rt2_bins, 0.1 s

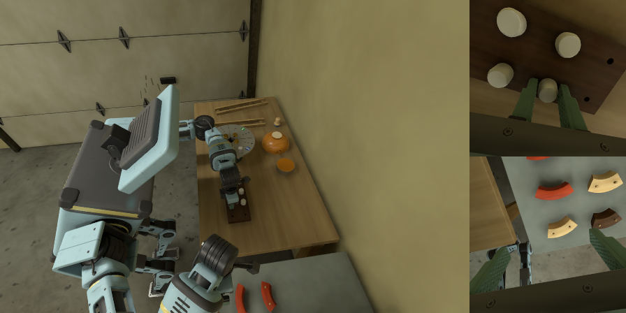R 420 -362 1025, 1 0 -100, 0 -100 0, 110. L 487 -2 833, 0 0 -100, 12 -99 0, 29. Base. Camera 429 -549 1769, 10 66 -74, 99 -15 0

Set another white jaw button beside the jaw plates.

0 128 128 128 128 128 128 0 128 128 128 128 128 128 252 128 128 128
